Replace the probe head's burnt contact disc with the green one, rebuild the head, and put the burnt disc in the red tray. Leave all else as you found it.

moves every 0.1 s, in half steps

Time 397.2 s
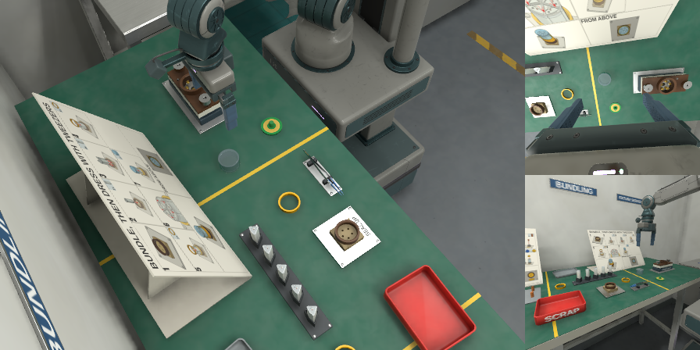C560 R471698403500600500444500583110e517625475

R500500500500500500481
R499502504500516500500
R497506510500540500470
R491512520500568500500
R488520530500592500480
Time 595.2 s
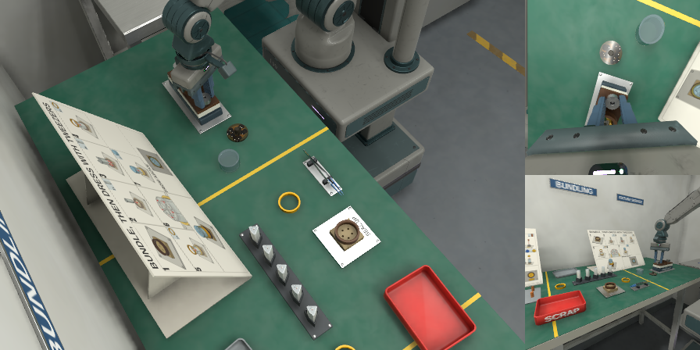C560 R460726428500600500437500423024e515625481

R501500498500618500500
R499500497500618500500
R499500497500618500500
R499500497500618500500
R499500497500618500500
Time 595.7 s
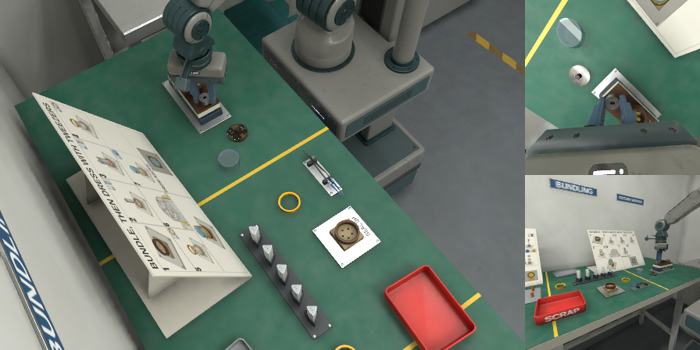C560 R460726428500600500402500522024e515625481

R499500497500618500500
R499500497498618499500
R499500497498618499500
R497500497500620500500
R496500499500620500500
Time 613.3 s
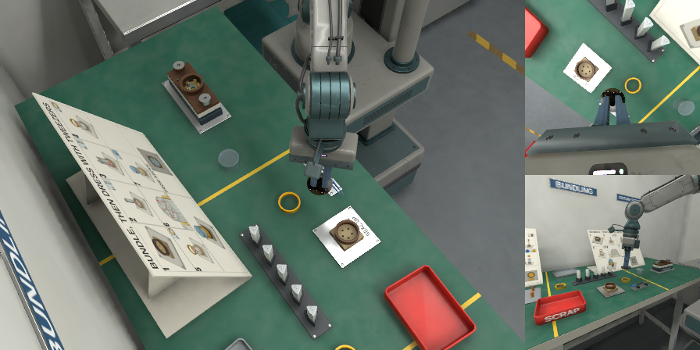C560 R522717368498600491401500517010e523630456

R592502406500480500500
R588500404498480499500
R588500404498478499500
R588500404498478499500
R588502404498480499500
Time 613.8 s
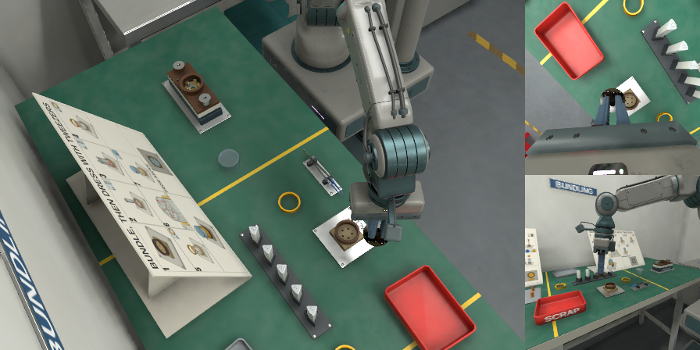C560 R546717342500600491400500497010e529645432

R587514406498480499500
R581528411498480499500
R561550434498482499500
R536562461498486499500
R514542483
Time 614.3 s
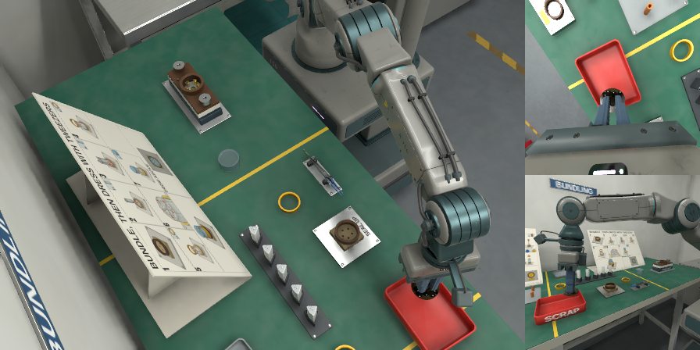C560 R565726322502600491402500480010e540668412

R504516495
R498502499
R497502501
hold
R500502500
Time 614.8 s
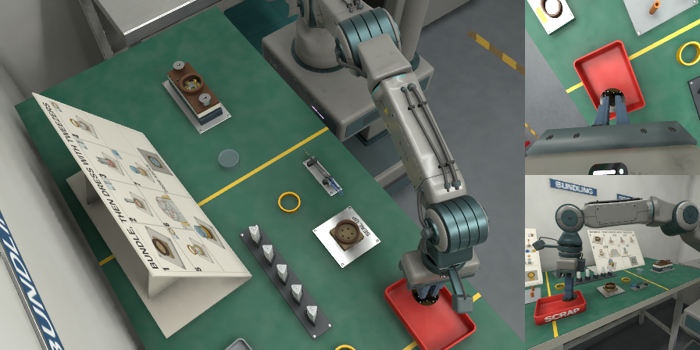C560 R565729322502599490402500480010e540669412

R500500500
hold
hold
hold
R502522501
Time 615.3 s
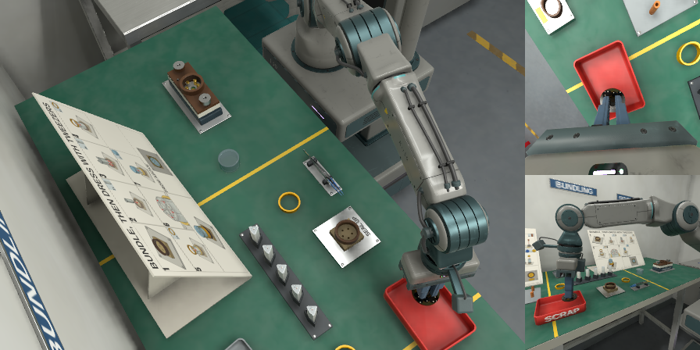C560 R565729322502599490402500480010e540669412

R504542501
R504542501
R501528503
R499516502
R500510500
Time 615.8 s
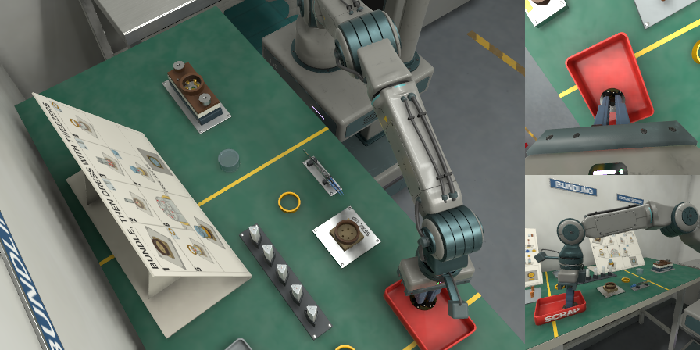C560 R566738322502599490402500480010e540670411

hold
R500504500
hold
hold
R500500500
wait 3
R500500500500500500511
hold
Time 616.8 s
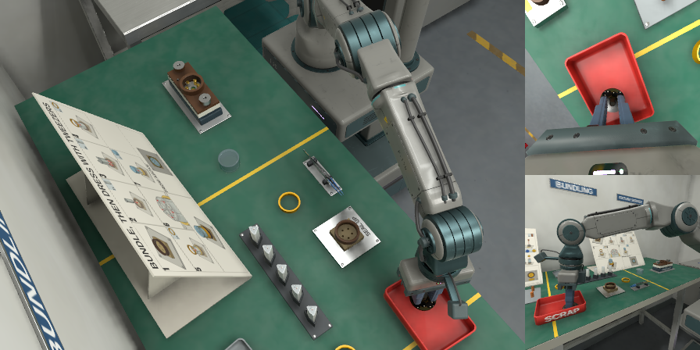C560 R566738322502599490402500480021e540670411

hold
hold
R500494500
R499484502
R499466508
R496442520
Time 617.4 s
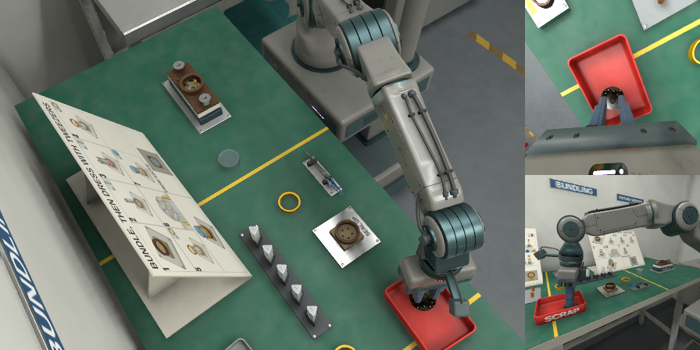C560 R566734322502599490402500480021e540669412

R491422535
R488410557
R483408579
R480412594
R478426594
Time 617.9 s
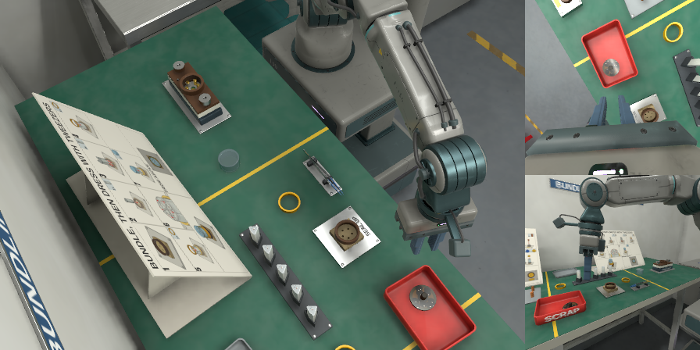C560 R562712339502599489402500480021e535648429

R484446577
R488468551
R495486523
hold
hold
